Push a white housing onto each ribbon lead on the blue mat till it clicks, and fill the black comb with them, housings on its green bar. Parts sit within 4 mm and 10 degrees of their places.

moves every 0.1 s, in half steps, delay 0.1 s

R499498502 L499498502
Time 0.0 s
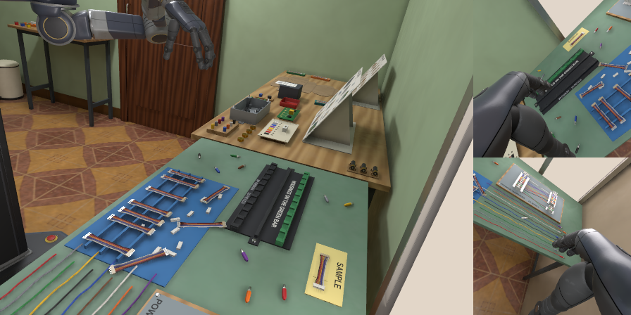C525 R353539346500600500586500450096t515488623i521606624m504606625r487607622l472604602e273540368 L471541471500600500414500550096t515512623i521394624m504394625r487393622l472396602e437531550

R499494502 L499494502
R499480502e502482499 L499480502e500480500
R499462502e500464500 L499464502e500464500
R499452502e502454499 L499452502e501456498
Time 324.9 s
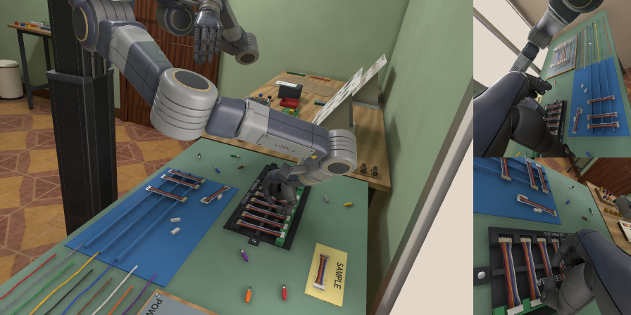C525 R531610414499600503438497579007t517531606i518563608m507543574r490540566l478539559e478540377 L479542485501597474495526596096t515512623i521394624m504394625r487393622l472396602e514543577

R393500470497464500500e436490455
R392500471497470500500e430492457
R390500473499476502500e429490462
R393502472499480502500e424490465
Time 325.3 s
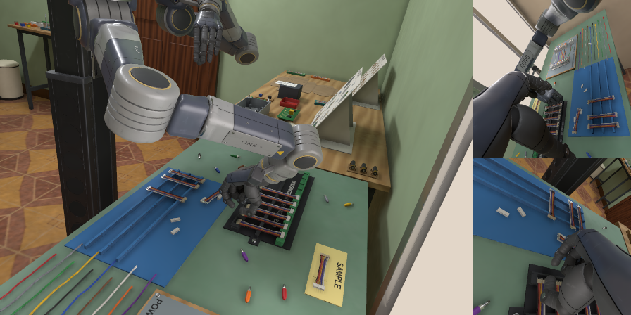C525 R511610409499600502422498562007t517531606i518563608m507543574r490540566l478539559e467539370 L479542485501597474495526596096t515512623i521394624m504394625r487393622l472396602e514543577

R396508472497484500500e422492471
R405514476499488502500e424496478
R426524482499492502500e444504488
R447532488e464508495
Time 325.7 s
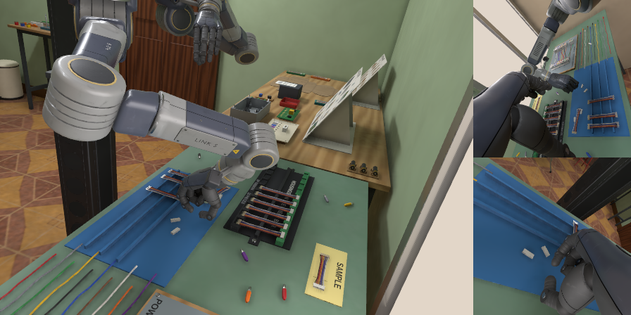C525 R489612403499600501415499552007t517531606i518563608m507543574r490540566l478539559e449537363 L479542485501597474495526596096t515512623i521394624m504394625r487393622l472396602e514543577

R472522494
hold
hold
hold
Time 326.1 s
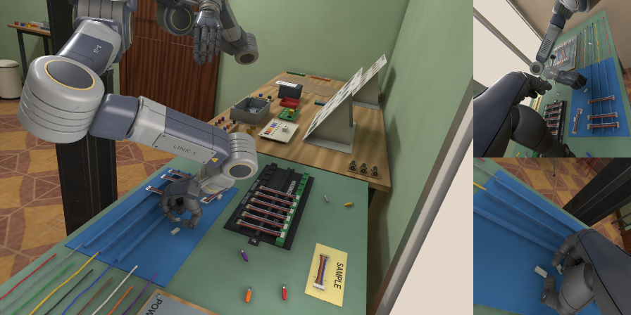C525 R482617401499600501414498550007t517531606i518563608m507543574r490540566l478539559e444538363 L480542485501597474495526596096t515512623i521394624m504394625r487393622l472396602e514543577

hold
R493508492500504500500
R490518487500508500500
R492520491500508500500
R497518498
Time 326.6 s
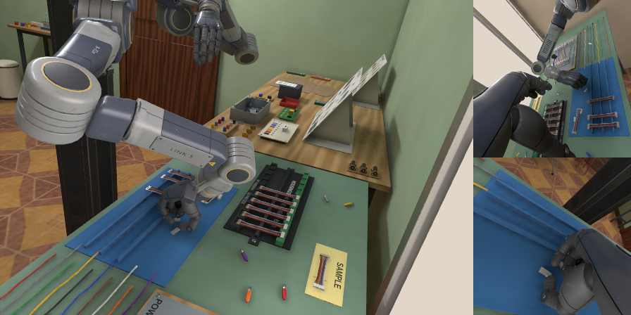C525 R481619399498600501416498554007t517531606i518563608m507543574r490540566l478539559e442540363 L479542485501597474495526596096t515512623i521394624m504394625r487393622l472396602e514543577

R497514500
R498508503
R499502502
hold
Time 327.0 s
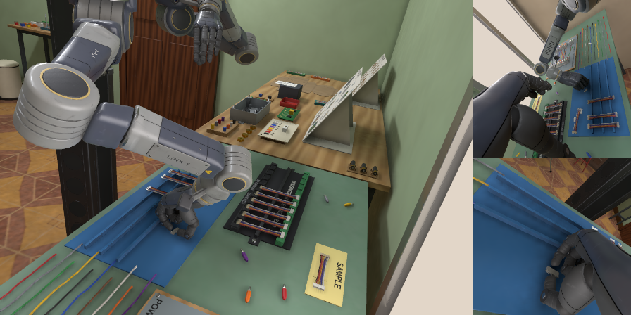C525 R481622399498600501416498554007t517531606i518563608m507543574r490540566l478539559e442541363 L480542485501597474495526596096t515512623i521394624m504394625r487393622l472396602e514543577

hold
Rt500505500i500495500
R499500502
Ri500495500
Ri501495500
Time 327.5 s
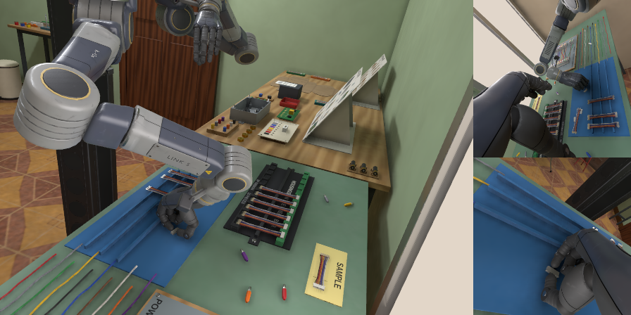C525 R481622399498600501416498554001t517536606i518559608m507543574r490540566l478539559e442541363 L479542485501597474495526596096t515512623i521394624m504394625r487393622l472396602e514543577

hold
Rt500501500i500495500
Rt501498500i500499500
Rt501500499i500499499m500500498r500500498l500500499
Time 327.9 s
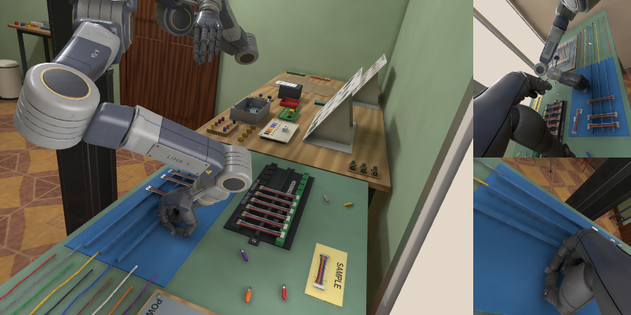C525 R481622399498600501416498554000t517536607i519555608m507543574r490540566l478539559e442541363 L479542485501597474495526596096t515512623i521394624m504394625r487393622l472396602e514543577

Rm500500497r500500497l501500497
Rt500503499i500498499m500500497
R497498500m500500497r500500497
R497494500m500500497r500501498l500501498
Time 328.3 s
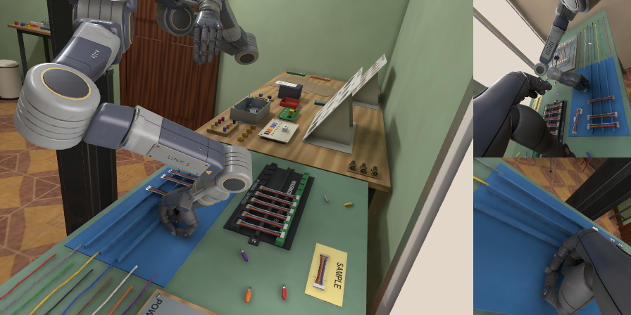C525 R481622399498600501416498554000t518536606i519555607m507543571r490540563l479539557e442541363 L480542485501597474495526596096t515512623i521394624m504394625r487393622l472396602e514543577

R499488502
R499482502i500497499
R499484502
hold
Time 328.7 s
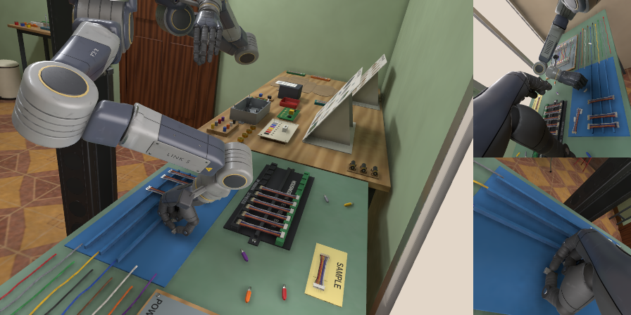C525 R481620399498600501416498554000t518536606i519555608m507543569r490541561l479540555e441540363 L479542485501597474495526596096t515512623i521394624m504394625r487393622l472396602e514543577

hold
hold
R499490502t500504498i501496498m500501499r500501498l500500499
R500480500500502500500m500500497l500501498
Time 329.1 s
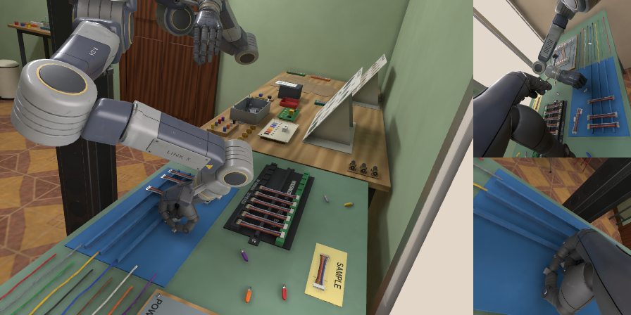C525 R481619399498600501416498554000t518536606i519554608m507543568r490541561l479540555e441540363 L480542485501597474495526596096t515512623i521394624m504394625r487393622l472396602e514543577

R508466496500518500500t500505497i501495497r499500497
R520460493500536500500m500500497r499501497l500501498e484486495
R536472489500560500500l500501498e480494497
R548490483500582500500m500501498r500501498l500501498e469512502
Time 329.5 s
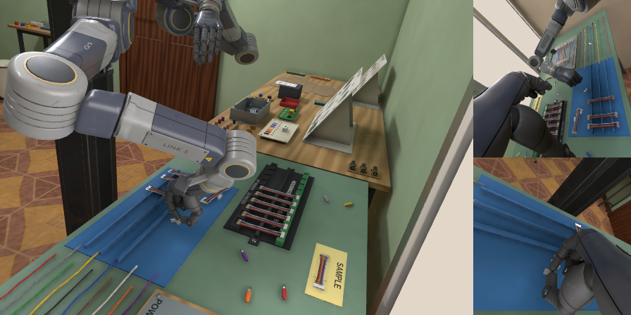C525 R484612398499600501428498570000t517536606i519554608m507544565r490542558l478541553e439538362 L479542485501597474495526596096t515512623i521394624m504394625r487393622l472396602e514543577

R553498480500590500500e462520504
R554502481500592500500e461520506
R553512482498592499500e460522507
R550522483498586499500e460528510
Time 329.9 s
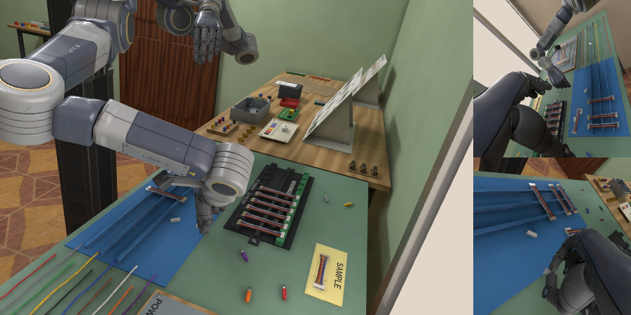C525 R496612393499600502489498599000t517536606i519554608m507545564r490543556l478542551e432541362 L479542485501597474495526596096t515512623i521394624m504394625r487393622l472396602e514543577

R540530487500568497500e472528511
R527534490500548497500
R512530497498526499500
R502522501
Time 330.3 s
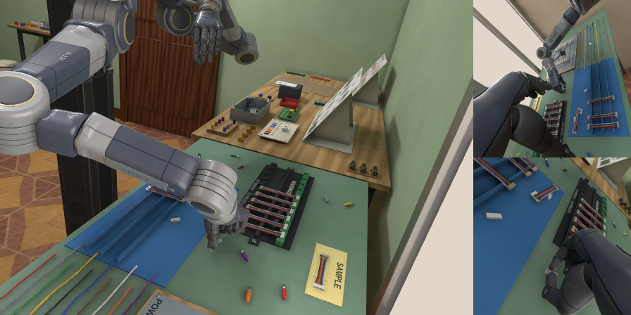C525 R505619390500600502535498593000t517536606i519554608m507545563r490543556l478542551e425547365 L479542485501597474495526596096t515512623i521394624m504394625r487393622l472396602e514543577

R499516502
R498514503
hold
hold
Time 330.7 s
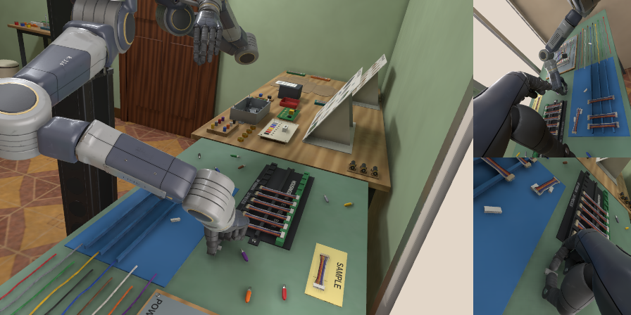C525 R504622391500600502536498593000t517536606i519554608m507545563r490543556l478542551e425549366 L479542485501597474495526596096t515512623i521394624m504394625r487393622l472396602e514543577

R499500502
hold
Rt501503499i501497498
Rt500501500i500499500
Rt500499500i500501500
Rt500498500i500502500
Rt500496500i500504500
R500498500t500494500i499507500m500500501r500500501l500500501
Rt500496500i499507500m500499505r500499502l501498503
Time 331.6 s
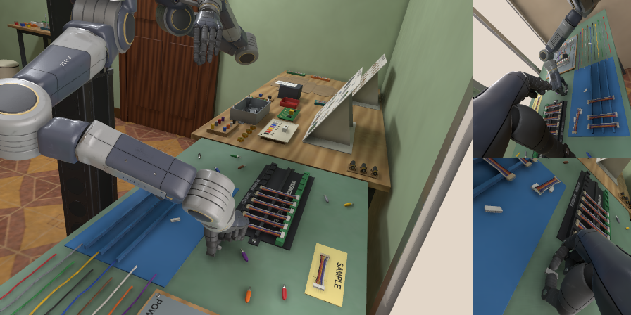C525 R504622390501600501535499594002t517534606i519556608m507545563r490543556l478542551e425549366 L479542485501597474495526596096t515512623i521394624m504394625r487393622l472396602e514543577

Rm500498507r500498506l501497504
Rm499499507r500499504l500499504
Rm499500505l500500503
R499494502m500501504r500500502l500500503
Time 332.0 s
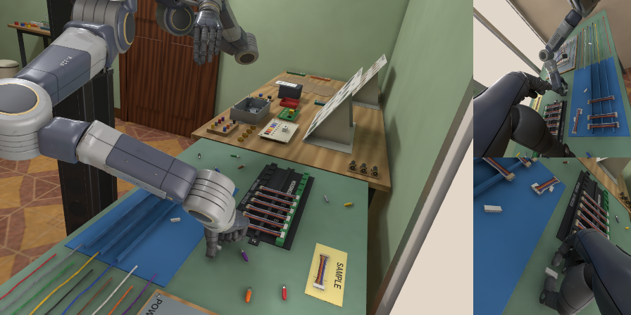C525 R505622390501600501535499594008t517530606i518563608m507543570r490541561l478540555e426549366 L479542485501597474495526596096t515512623i521394624m504394625r487393622l472396602e514543577

R498486503t500500501
R496478502r500500502
R497478500r500500502l501500501
R499480504500498500500r500500502l501500501
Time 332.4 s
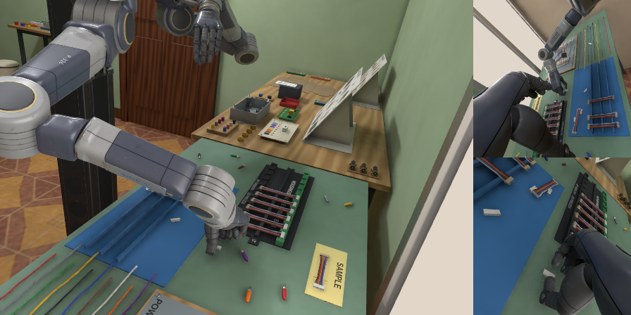C525 R504619390501600501536499593009t517530607i518564608m507544574r490541563l478540558e425548365 L479542485501597474495526596096t515512623i521394624m504394625r487393622l472396602e514543577

R498470519503486500500r500500502e513482492
R495458536504470501500e526476489
R491464556504452501500e544484491
R490476573507438500500e564494495
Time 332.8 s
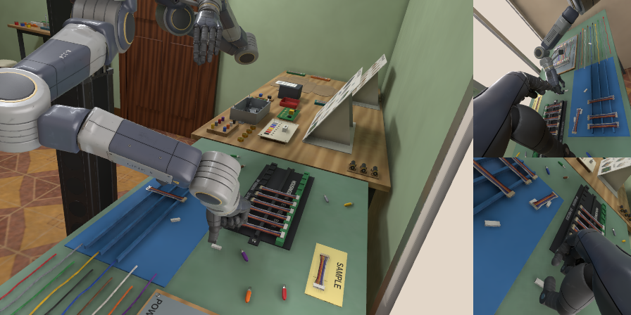C525 R504612396500600503520497598009t517530607i518564608m507544574r490541565l479540559e430544363 L479542485501597474495526596096t515512623i521394624m504394625r487393622l472396602e513543577

R492488581509430502500r500499501e580498500
R490496587508426503500e594502508
R488500589506424505500e604506518
R490500587505424506500e610504527
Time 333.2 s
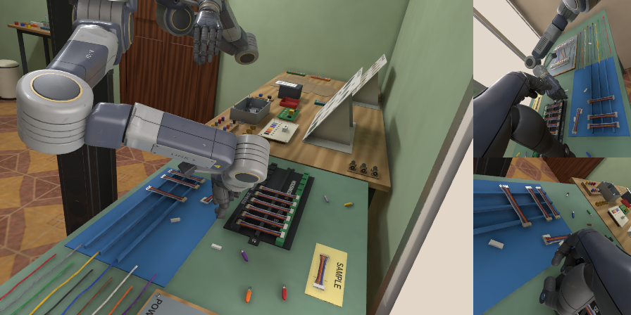C525 R502610411496600508474492596009t517530607i518564608m507544574r490540566l479540559e444544364 L480542485501597474495526596096t515512623i521394624m504394625r487393622l472396602e514543577

R489502584505428506500e610504537
R491508578504434505500e602506547
R493522562502448504500e584512548
R494530545502462504500e560516543
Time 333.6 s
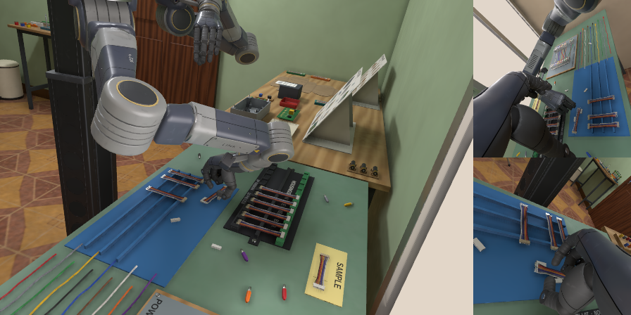C525 R500611430488599507428486568009t517530607i518564608m507544574r490540566l479540559e467545372 L480542485501597474495526596096t515512623i521394624m504394625r487393622l472396602e514543577

R495522524502480501500e531512526
R497508508
hold
hold
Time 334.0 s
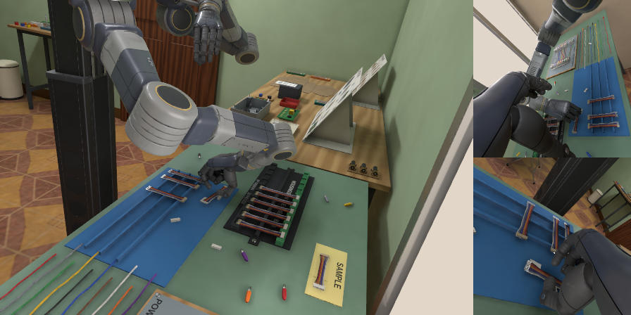C525 R499616436485599505417485553009t517530607i518564608m507544574r490540566l479540559e475547377 L480542485501597474495526596096t515512623i521394624m504394625r487393622l472396602e514543577

R499502502494498488500
R496508505487496478500
R493510502483494472500
R493510502485494474500
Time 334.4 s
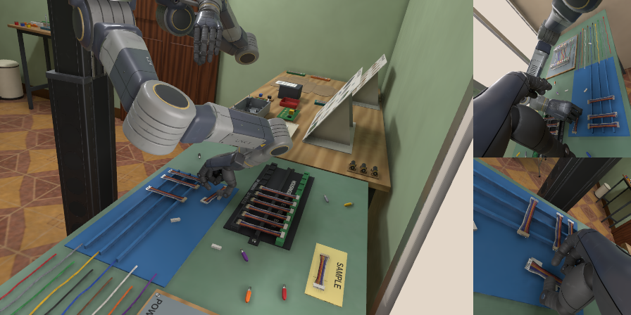C525 R499617436493600500415494553009t517530607i518564608m507544574r490540566l479540559e474546376 L480542485501597474495526596096t515512623i521394624m504394625r487393622l472396602e514543577

R496512502492496484500e501488496
R499514502e503496500
R500514500e500506503
R497510500500500500500
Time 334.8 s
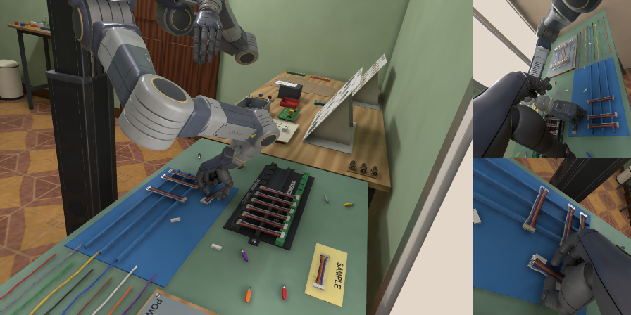C525 R499620436506600493414509550009t517530607i518564608m507544574r490540566l479540559e474544375 L479542485501597474495526596096t515512623i521394624m504394625r487393622l472396602e514543577

R497504500
hold
hold
hold
hold
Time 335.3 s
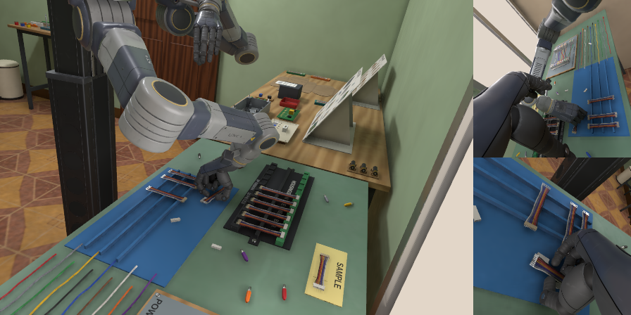C525 R499621436506600493414509550009t517530607i518564608m507544574r490540566l479540559e473545376 L480542485501597474495526596096t515512623i521394624m504394625r487393622l472396602e514543577

hold
R497502500
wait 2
R500498500
Rt500504500i500496500
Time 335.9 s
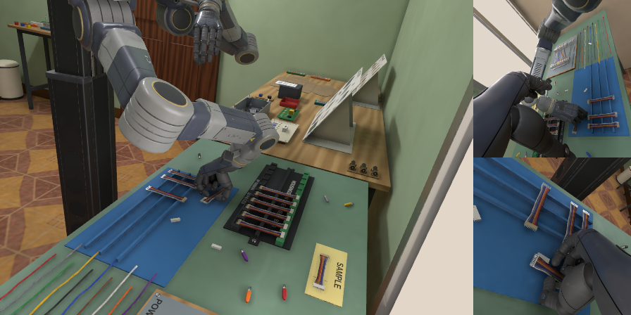C525 R499621436506600493414508550009t517530607i518563608m507544574r490540566l479540559e473545376 L480542485501597474495526596096t515512623i521394624m504394625r487393622l472396602e514543577

Rt500505500i500495500
hold
hold
Rt500502500
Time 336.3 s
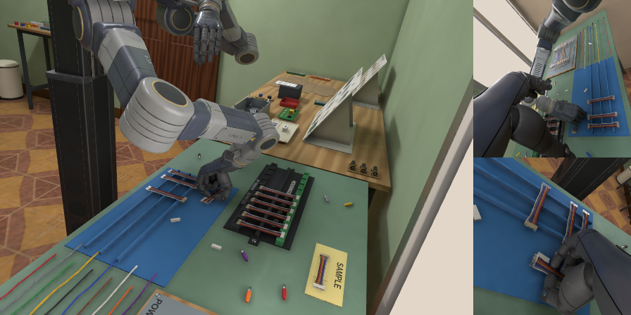C525 R499621436506600493414508550002t517534607i518559608m507544574r490540566l479540559e473545376 L480542485501597474495526596096t515512623i521394624m504394625r487393622l472396602e514543577

Rt501501498i501496498r500500499
Rt501508494i502489494m500500497r500500497l500500498
Rt502515490i503484490
Rt501514492i502489494m500500497r500500497l501500497
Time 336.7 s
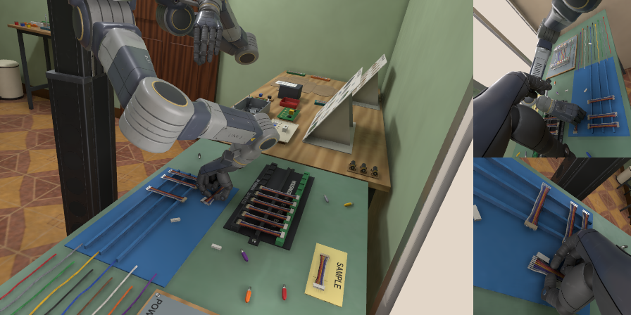C525 R499621436506600493414508550001t518534606i519557606m507544573r490540565l479540559e473545376 L480542485501597474495526596096t515512623i521394624m504394625r487393622l472396602e514543577

Rt501514492i501492499m500500497r500500497
Rt501508496i500498502m500500497r500500497l501501498
R497496500t500504498i499499501m500500497r500500497l500500498
R497490500t501501499i500499500m500500497r500500497l500500498
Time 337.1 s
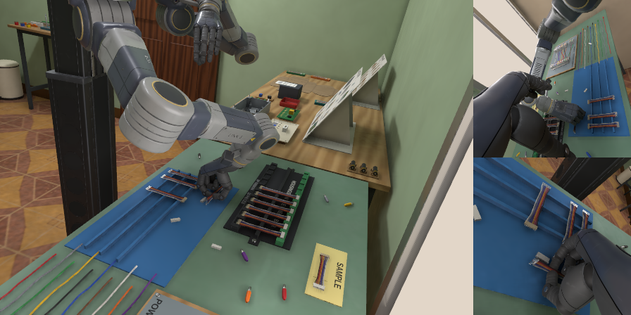C525 R499621436506600493414508550000t518539605i520552606m507544569r490540562l479540555e473545376 L480542485501597474495526596096t515512623i521394624m504394625r487393622l472396602e514543577

R497484500t500499500i499500500m500500497l500500498
R500482500t500501500i500499500m500500497r500501498l500501498
R500488500t500501500i500500501m500501499r500502499l500501499
Rm500500501r499502501l500500501
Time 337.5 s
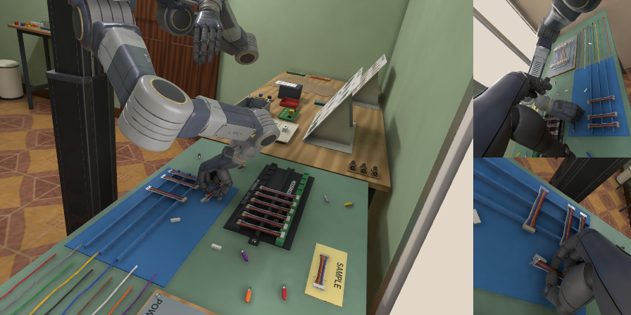C525 R499619436506600493414509550000t518538605i519553607m507544565r490540559l479540553e473544375 L479542485501597474495526596096t515512623i521394624m504394625r487393622l472396602e514543577

Rt500500501m500500503r499501502l500499502
Rm500499504r500500503l500499503
R497498500m500500504r500499503l501499503
R497488500
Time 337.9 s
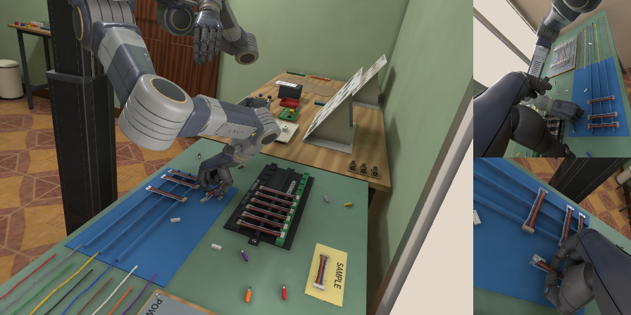C525 R499618436506600493414508550000t518538606i519553608m507544568r490541561l478540555e473544375 L480542485501597474495526596096t515512623i521394624m504394625r487393622l472396602e514543577

R497478500m499500502r500500502l501500502
R499470502m499500502r500500502
R498464499500502500500
R498456489500516500500m500500502l500500501e485478484
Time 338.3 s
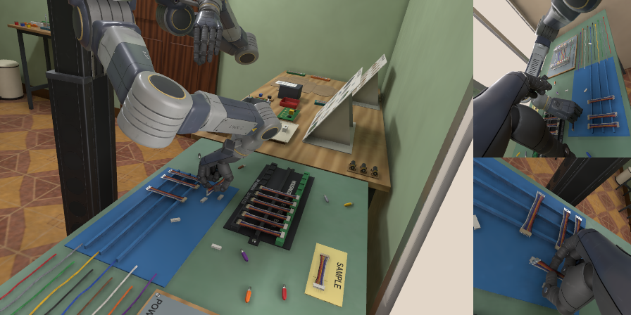C525 R499614436506600493414509550000t518538606i519553608m506544571r490541563l479539557e473542374 L480542485501597474495526596096t515512623i521394624m504394625r487393622l472396602e514543577

R498454479500532500500e466474472
R498460466502550501500r500500501e441486466
R501470456502566501500e419494462
R501482448502574501500e406500465
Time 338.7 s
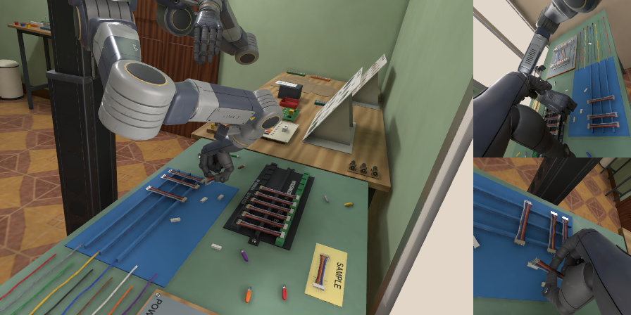C525 R499605431504600492428508568000t518538606i519553608m506543573r490541564l479539558e465538369 L480542485501597474495526596096t515512623i521394624m504394625r487393622l472396602e514543577

R500494447503578500500e399504472
R500500447503580500500e396504479
R498500446503580500500e396506489
R498500446503580500500e400504497
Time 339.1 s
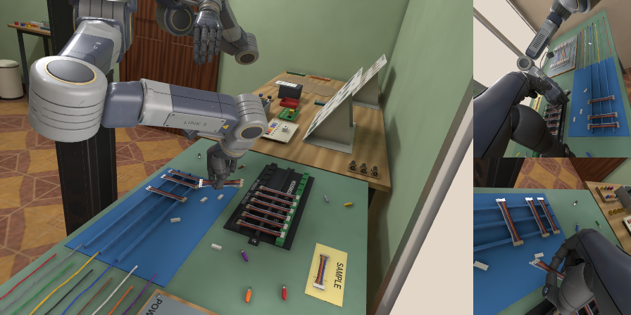C525 R499603418499600494486506599000t518538606i519553608m506543573r490541565l479539558e437538362 L479542485501597474495526596096t515512623i521394624m504394625r487393622l472396602e514543577

R498500446503580500500e402502504
R500498447501578498500e407504510
R500498447501578498500e412498514
R500500447501580498500e420494517
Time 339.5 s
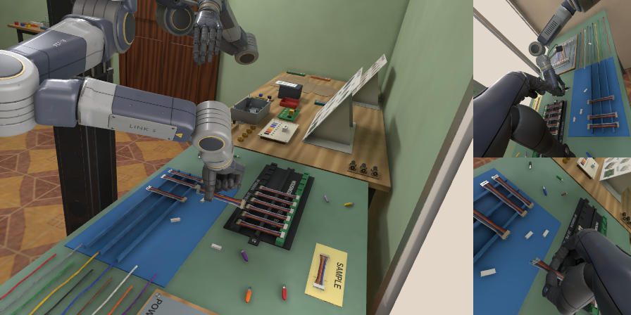C525 R499603407497600497538504592000t518538606i519553608m506543573r490541565l479539558e421539363 L479542485501597474495526596096t515512623i521394624m504394625r487393622l472396602e514543577

R498500446500580497500e427492520
R497498448500580497500e437486520
R497498448500580497500e450480517
R500498447500580497500e458490516
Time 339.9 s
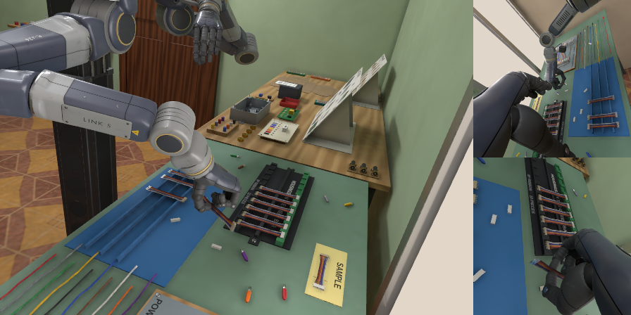C525 R499603395497600499584503553000t518538606i519553608m506543573r490541565l479539558e405537367 L479542485501597474495526596096t515512623i521394624m504394625r487393622l472396602e514543577

R498502449500580497500e467506518
R497516450500576497500e482514514
R499532454500572497500e493526510
R500538463500558497500e503538510
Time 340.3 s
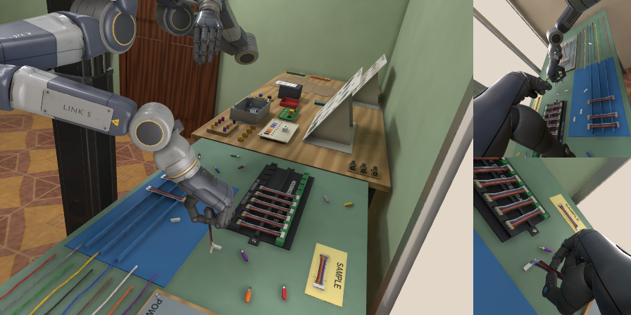C525 R499605383499600501600501490000t518538606i519553608m506543573r490541565l479539558e398538371 L479542485501597474495526596096t515512623i521394624m504394625r487393622l472396602e514544577

R500538473498542499500e504538508
R498536486497524500500e510520500
R497534498e513500492
R497536500e514496491
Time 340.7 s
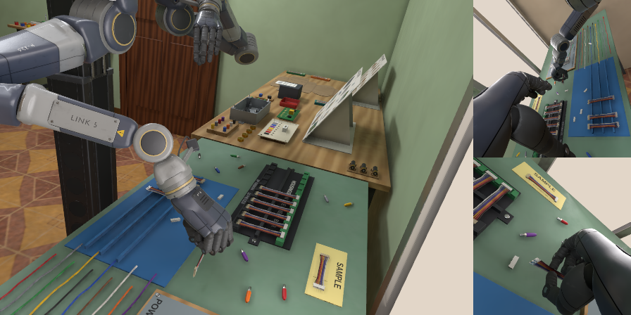C525 R499614378501600500593499464000t518538606i519553608m506543573r490541565l479539558e400543372 L479542485501597474495526596096t515512623i521394624m504394625r487393622l472396602e514543577

R499538502e516500492
R499532502
R499520502
R499510502
